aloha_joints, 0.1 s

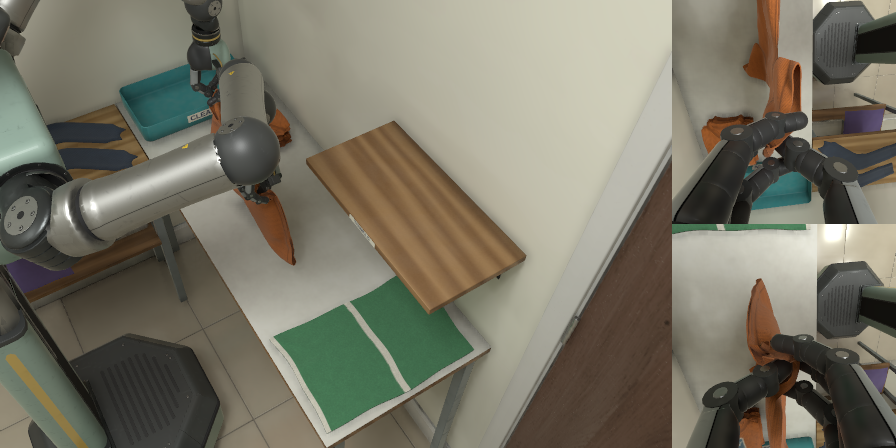R joints 117 27 -116 109 -70 21 -10, 483 -125 1052, -6 0 -100, -100 0 6, 0, tips 0 -1 140, 23 -2 142, 0 15 148, -23 -2 141. L joints 127 26 -117 104 -73 34 157, 498 126 1135, -8 -2 -100, -99 14 8, 0, tips 0 -2 142, 23 11 140, 0 -16 150, -23 9 141. Torso joints 799. Base. Camera 120 -1015 2130, 33 53 -78, 85 -52 1
[2.208, 0.452, -2.043, 1.819, -1.266, 0.587, 2.738, 0.00, 0.000, -0.002, 0.142, 0.023, 0.011, 0.140, 0.000, -0.016, 0.150, -0.023, 0.009, 0.141, 2.035, 0.468, -2.030, 1.907, -1.223, 0.367, -0.173, 0.00, 0.000, -0.001, 0.140, 0.023, -0.002, 0.142, 0.000, 0.015, 0.148, -0.023, -0.002, 0.141, 0.799, 0.000, 0.000, 0.000]

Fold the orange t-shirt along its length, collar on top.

[2.289, 0.443, -2.075, 1.818, -1.268, 0.679, 2.708, 0.00, 0.000, -0.019, 0.130, 0.023, 0.012, 0.139, 0.000, 0.010, 0.139, -0.023, 0.009, 0.141, 2.091, 0.462, -2.023, 1.904, -1.240, 0.447, -0.174, 0.00, 0.000, 0.013, 0.132, 0.023, -0.004, 0.141, 0.000, -0.006, 0.140, -0.023, -0.004, 0.141, 0.800, 0.000, 0.000, 0.000]
